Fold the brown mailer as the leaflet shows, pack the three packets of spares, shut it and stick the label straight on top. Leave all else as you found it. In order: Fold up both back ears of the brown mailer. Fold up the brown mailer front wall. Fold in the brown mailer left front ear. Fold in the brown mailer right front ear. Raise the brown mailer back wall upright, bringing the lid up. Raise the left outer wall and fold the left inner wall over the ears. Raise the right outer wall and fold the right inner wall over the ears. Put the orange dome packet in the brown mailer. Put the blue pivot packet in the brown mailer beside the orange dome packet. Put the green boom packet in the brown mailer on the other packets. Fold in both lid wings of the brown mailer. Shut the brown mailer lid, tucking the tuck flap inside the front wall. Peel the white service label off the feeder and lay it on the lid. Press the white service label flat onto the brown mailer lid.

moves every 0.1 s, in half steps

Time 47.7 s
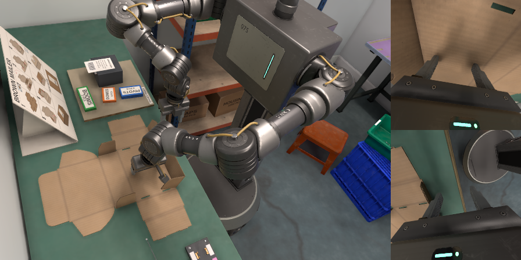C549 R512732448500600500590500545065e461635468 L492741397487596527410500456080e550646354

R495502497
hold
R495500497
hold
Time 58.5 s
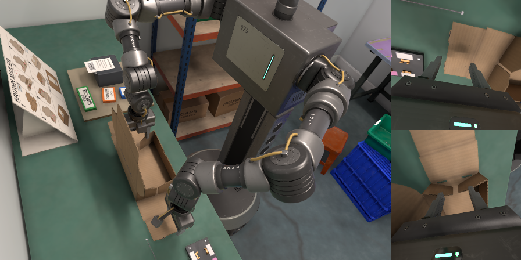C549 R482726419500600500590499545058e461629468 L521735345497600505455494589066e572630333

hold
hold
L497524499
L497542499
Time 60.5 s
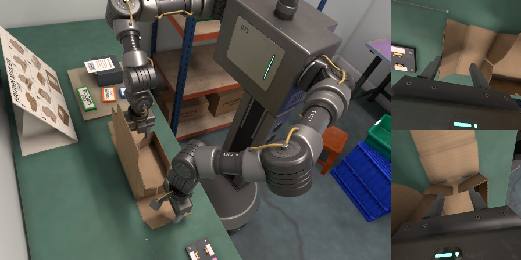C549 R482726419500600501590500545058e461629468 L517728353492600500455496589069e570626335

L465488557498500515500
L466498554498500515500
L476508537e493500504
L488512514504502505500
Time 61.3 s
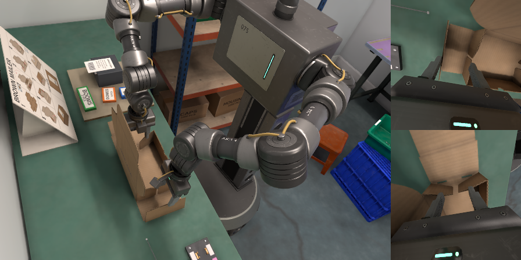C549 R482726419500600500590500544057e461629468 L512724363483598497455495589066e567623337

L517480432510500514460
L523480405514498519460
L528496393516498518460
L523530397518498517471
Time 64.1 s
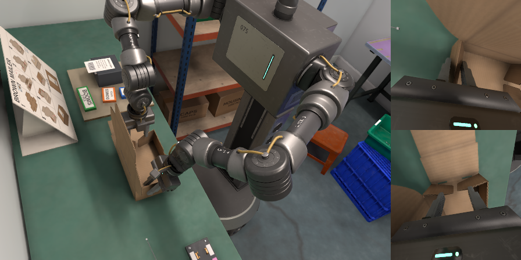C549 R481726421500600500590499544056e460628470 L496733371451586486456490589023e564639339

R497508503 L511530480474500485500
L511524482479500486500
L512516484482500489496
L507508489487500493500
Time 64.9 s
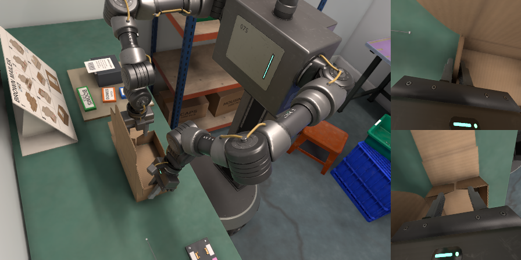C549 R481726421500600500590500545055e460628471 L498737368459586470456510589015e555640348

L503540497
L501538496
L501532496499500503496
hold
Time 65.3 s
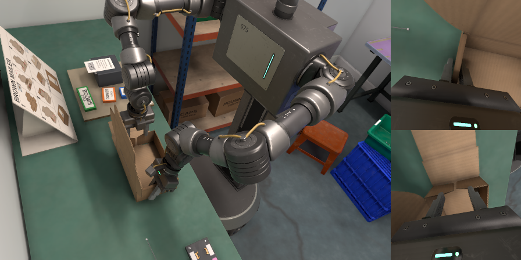C549 R481726422500600500590500544056e460628471 L499739368462588471455510589016e554641348

hold
hold
hold
R495484512496476508504
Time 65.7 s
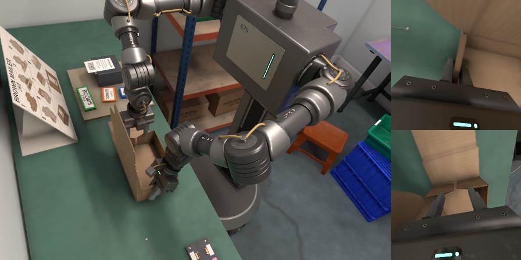C549 R481726422499600500589501546056e460628471 L499739369462588471455510589015e554641348

R492464530490452514500 L497526497
R483468560488430514500e471454570
R475490583492414509500
R466512588499406503500
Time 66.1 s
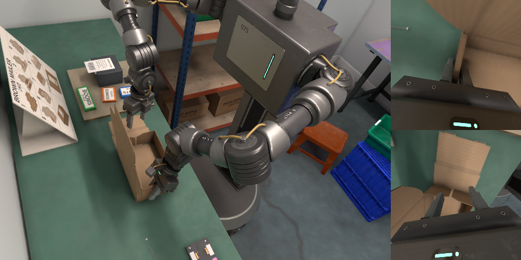C549 R478720436493599490552512584060e455621484 L499739369462588471455510589015e554641348

R461524577504406499506
R459532565506406498500
R463538555508406500500e487512554
R467558542508404500500e492532530
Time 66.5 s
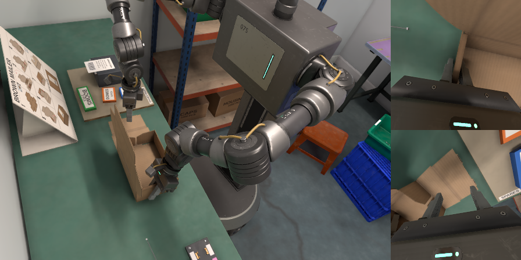C549 R471726448500600491496509600066e450624501 L499739369462588471455510589015e554641348

R476570524506412500500e494552514
R486550509504446501500
R492520500502478499500
R497502497500496500500
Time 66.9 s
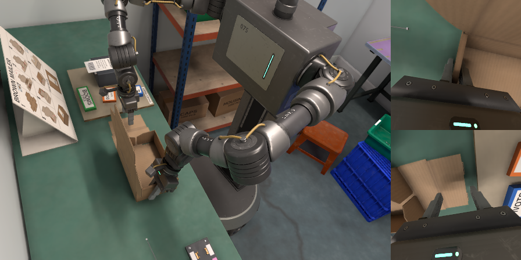C549 R468735452503600495455506589066e449631502 L499739369462588472455509589015e554641348

hold
hold
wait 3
R497500497
hold
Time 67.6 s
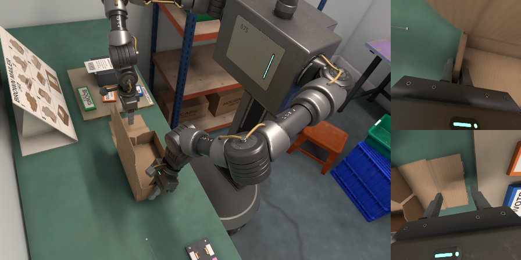C549 R468735452503600495456506589066e449631502 L499739369462588472455510589015e554641348

hold
hold
R502524499
R504542499
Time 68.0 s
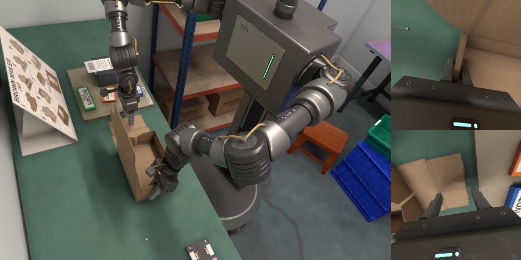C549 R469738452503600495456506589066e449632502 L499739369462588472455510589015e554641348

R504542499
R500526494
R502512487
R506504479
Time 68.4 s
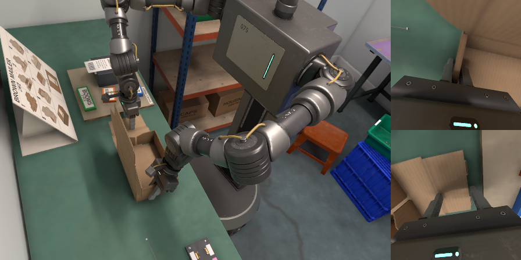C549 R469742451502600495456505589067e449636500 L499739369462588472455510589015e554641348

R507504481
R504502484
R504496484
R504488484
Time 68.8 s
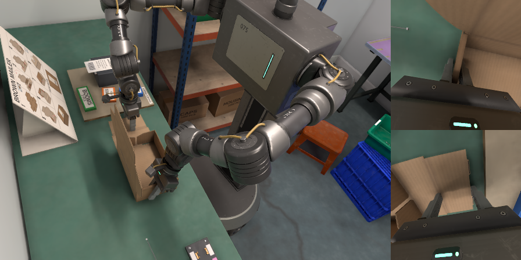C549 R470742450502600496456504590068e450636498 L499739369462588472455510589015e555641348

R505480484
R505474482
R507468477
R510464472496500499500
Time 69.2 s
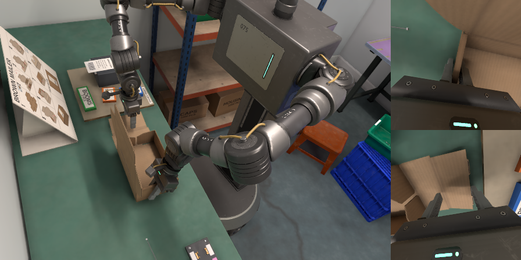C549 R470736449502600497456504590069e450632497 L499739369462588472455510589015e555641348

R514462464492500502500
R516462457490500507507
R521468447489500512500
R524476442487500512500e514480456
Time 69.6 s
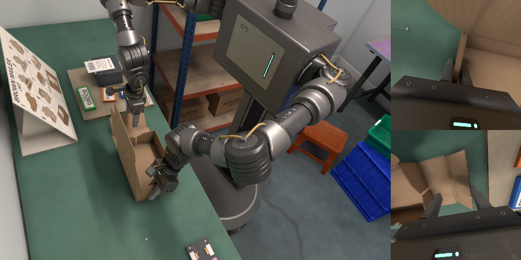C549 R473728444495600494456503590069e451626492 L499739369462588472455510589015e555641348

R527486437487500512500
R524498442486500510500
R515506462
R504510484496500499510
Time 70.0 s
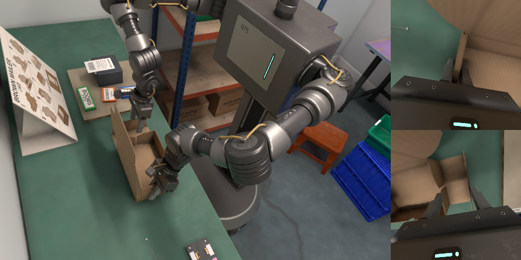C549 R478724434486598488456505589073e455624482 L499739369462588472455509589015e554641348

hold
R497512497497500499489
R497512497
hold
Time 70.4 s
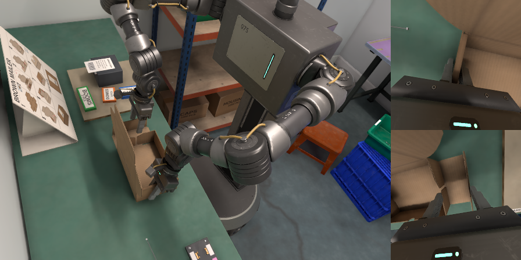C549 R478724434486598488456505589066e455624482 L499739369462588472455509589015e554641348

R496510499497500497460
R484500515493502498460
R465480544487502500460
R446474569481500500462
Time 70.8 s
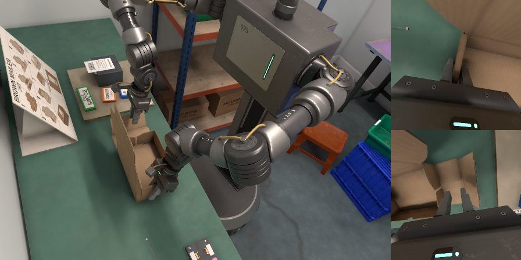C549 R474722440486597482456510589016e452623490 L499739369462588472455509589015e554641348

R434486583477500499500
R432516584476502497500e483532683
R435544574474502496500
R448568548472502496500
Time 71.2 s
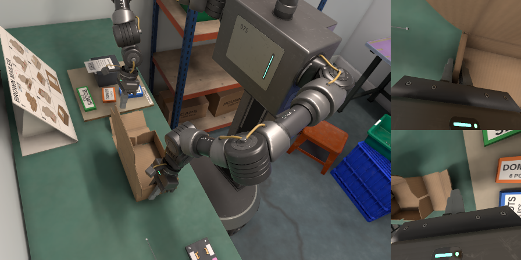C549 R461726456488593465458527586000e448629527 L499739369462588472455509589015e555641348

R464584518472504498500
R485574484477504501500
R504548457484504501500
R514510443489502504500e495520464
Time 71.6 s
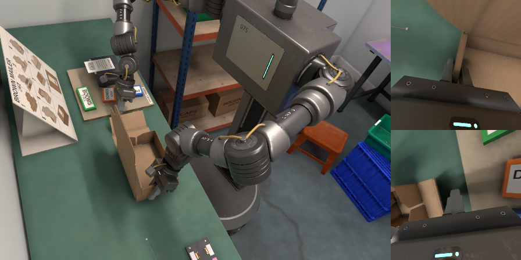C549 R459738453486587452460540583000e451644538 L499739369462588472455509589015e555641348

R520480442493502504512
R518466449497502505500
R517468455497504505532
R513466460496504508500
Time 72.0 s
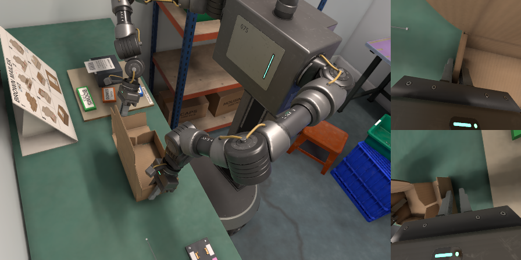C549 R463732443482584449460541582024e449642529 L499739369462588472455509589015e554641348

R509456462497504511533
R511454455500506515500
R515460447502506514500e497460401
R524472434502504512500
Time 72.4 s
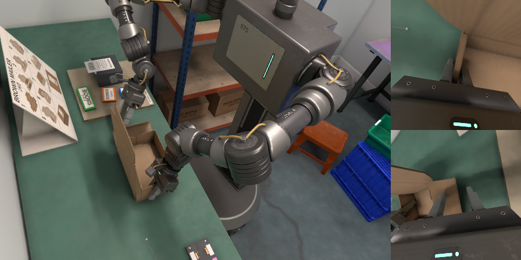C549 R466722435472582450459537583050e448637516 L499739369462588472456509589015e555641348

R529484424503502510500
R531502425504502505500
R528516435
R523528445503500501500
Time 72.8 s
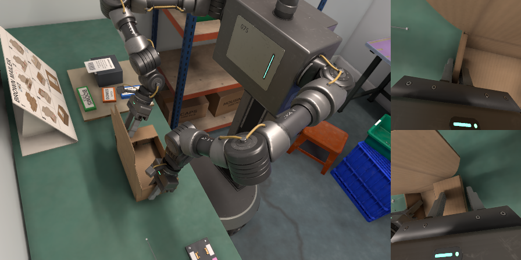C549 R473723421468581451459534584050e451634493 L499739369462588472455509589015e554641348

R519532454505500503493e525512425
R511538469514500506500
R504542484524500509477
R496544499531500513500
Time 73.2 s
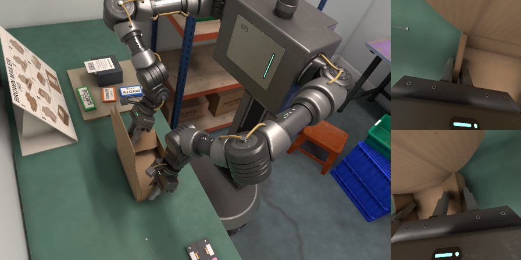C549 R474728417462584462457521588031e457636476 L499739369462588472455510589015e554641348

R499548503531498511490
R495546504528498510488
R492536509526500511500 L496526495
R492532509523500507500
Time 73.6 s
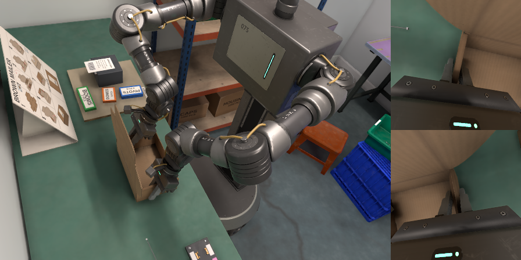C549 R474734419454586479456498590018e465637462 L499739369462588472455509589015e555641348

R493526511521500506495 L494526495
R494514508514500506500
hold
R496518501 L496526495
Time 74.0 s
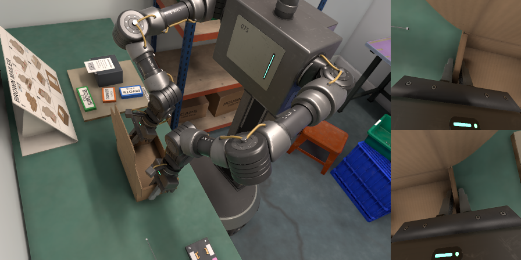C549 R473735420450586485456490589015e469638457 L499739369462588472455509589015e555641348

R496530501
R496538501
R496538501
R496538499
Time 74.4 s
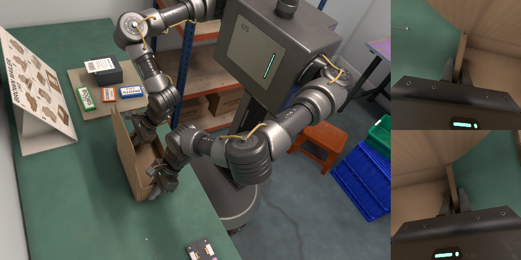C549 R474738420452587486456490589016e469640458 L499739369462588472455509589015e554641348

R496534499501500502497
hold
hold
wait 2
R493536498
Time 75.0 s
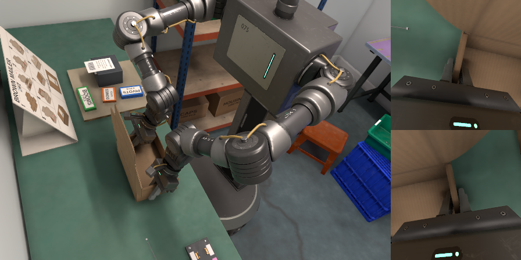C549 R474739420454588487456491590015e468641459 L499739369462588472455509589015e555641348

R493540498
R493540498
R491540499499498509507
hold
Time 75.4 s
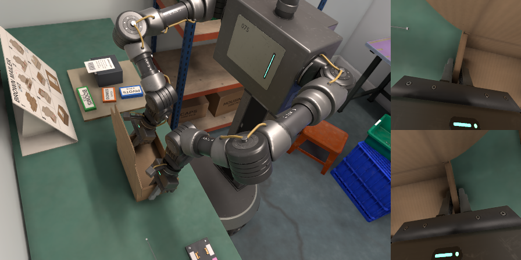C549 R474739420456589487456491589016e468641459 L499739369462588472455509589015e555641348

hold
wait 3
R491542497
R491546497
hold
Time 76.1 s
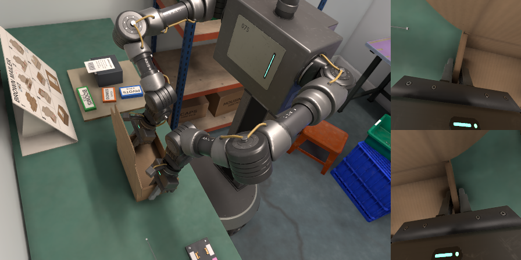C549 R474740420457589488456491589016e468641460 L499739369462588472455509589015e555641348

R489546497
hold
hold
R489512497e518508478
R489486497e516484476
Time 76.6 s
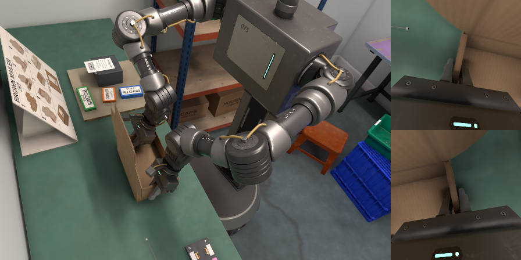C549 R474740421457590488456491589016e468641460 L499739369462588472456509589015e555641348

R487478498e515484481
Re508496491
R494506500
R494522500
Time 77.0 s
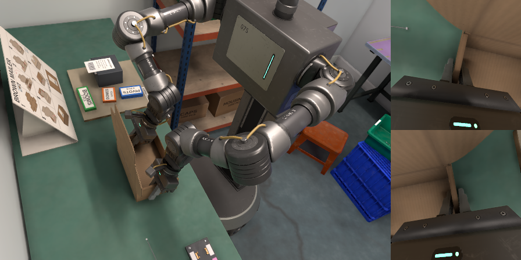C549 R473737420452586486456490589014e469639458 L499739369462588472455509589015e555641348

R494530500
R494536502
R494534500
hold
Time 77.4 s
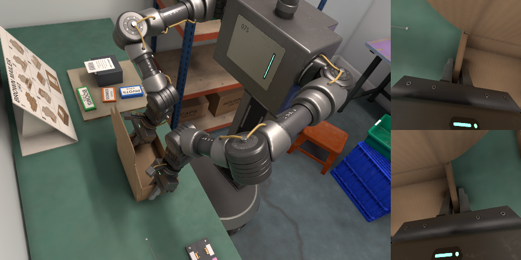C549 R474739420453587487456490589015e468640459 L499739369462588472455509589015e554641348

hold
R493516498 L497514497494502506500
R494504495497500505515 L497504497496502508515
R498490494488500502500 L498492501505502511500
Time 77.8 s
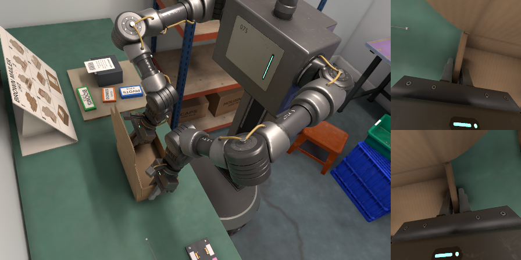C549 R474739420454588486456492590014e468640459 L499739369462588473455508589014e555641348

R505472494480500498500 L501474504513502515500
R527438506485500498500e494446502 L515448508512502511500
R543412522494500500538e525394471 L527426513505502503500
R536408541498508494500e517386486 L533416513501502497500
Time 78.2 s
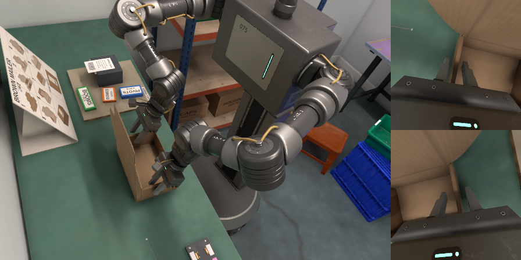C549 R479725422456587478456501590051e468628459 L502727371457588480456500590030e561634342

R514424559500520485500e492404528 L536418508503500495504
R483456574501538468500e453440586 L533422492508496493500
R460486588501554456500e428470633 L534430473515494493500
R445500592499564454500 L533440450524488497500
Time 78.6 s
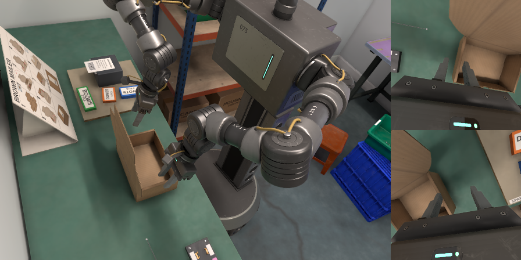C549 R475717438472595489487508599068e460614474 L509711368461591485454494588034e568620337

R439500588497570463500 L532448436534484500500
R434500579496576474500 L534452427538484501500e626490440
R429500574497578482500 L533456431534486502500e610490458
R424500574498580486500 L520472456521490502500
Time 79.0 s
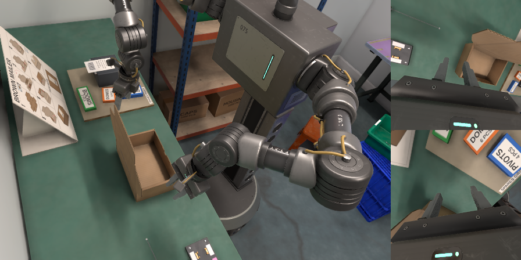C549 R461716455486599497542509590068e451615502 L516701354460592503444473579034e592617325

R425502577498580486500 L504492486
R430504586498580486500e494510596
R439504594498580486500e500510601 L497502503500500500500
R448500596496580489500e506510603
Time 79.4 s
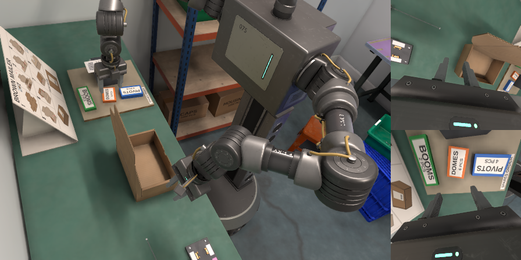C549 R447717473496600500586503551068e449617523 L516701354461592505444472578034e595616324

R458498588496574489500e511510591
R475498556500546492500e508506554
R489502520
L499502498
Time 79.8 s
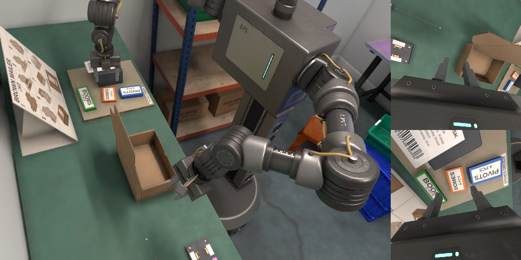C549 R442716483501600500597499526068e451619536 L516700354460592504444472578034e595617324

hold
R502500499501500502500
hold
R501500502 L501498504
